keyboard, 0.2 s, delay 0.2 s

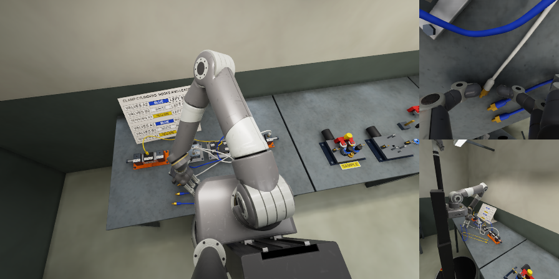R -151 970 238, -6 99 -15, 86 -2 -52, 27, tips 0 -27 158, 30 123 158, 0 24 160, -30 124 157. Base. Head -7 62. Camera 982, 0 88 47, 100 0 0

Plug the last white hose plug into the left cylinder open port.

> f2 x1
